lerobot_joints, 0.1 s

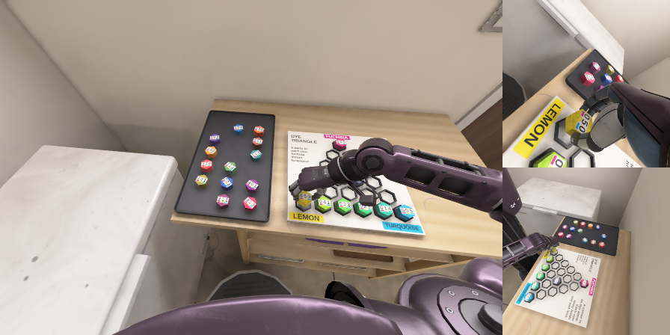R joints 58 76 -77 128 95 -49 -37, 343 -175 911, 0 0 -100, 19 98 0, 31, tips 12 18 105, 20 61 105, 5 61 105, -8 35 47, -18 35 43. Torso joints 674. Base. Camera 121 -9 1385, 57 -4 -82, -8 -100 0
{"j1.pos": 58.3, "j2.pos": 76.4, "j3.pos": -76.6, "j4.pos": 127.9, "j5.pos": 94.9, "j6.pos": -48.9, "j7.pos": -36.9, "grip.pos": 38, "thumb_x.pos": 12.3, "thumb_y.pos": 17.7, "thumb_z.pos": 104.5, "index_x.pos": 19.8, "index_y.pos": 61.1, "index_z.pos": 105.4, "middle_x.pos": 5.3, "middle_y.pos": 61.2, "middle_z.pos": 105.1, "ring_x.pos": -8.0, "ring_y.pos": 35.0, "ring_z.pos": 47.2, "little_x.pos": -18.3, "little_y.pos": 35.0, "little_z.pos": 43.0, "t1.pos": 674.0, "forward.pos": 0.0, "left.pos": 0.0, "turn_left.pos": 0.0}

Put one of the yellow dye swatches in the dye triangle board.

{"j1.pos": 57.3, "j2.pos": 76.7, "j3.pos": -77.0, "j4.pos": 126.9, "j5.pos": 95.0, "j6.pos": -48.2, "j7.pos": -38.6, "grip.pos": 20, "thumb_x.pos": 13.7, "thumb_y.pos": 30.8, "thumb_z.pos": 101.5, "index_x.pos": 19.6, "index_y.pos": 54.3, "index_z.pos": 104.1, "middle_x.pos": 4.6, "middle_y.pos": 54.8, "middle_z.pos": 103.4, "ring_x.pos": -9.1, "ring_y.pos": 36.0, "ring_z.pos": 47.2, "little_x.pos": -18.0, "little_y.pos": 35.1, "little_z.pos": 43.1, "t1.pos": 674.0, "forward.pos": 0.0, "left.pos": 0.0, "turn_left.pos": 0.0}
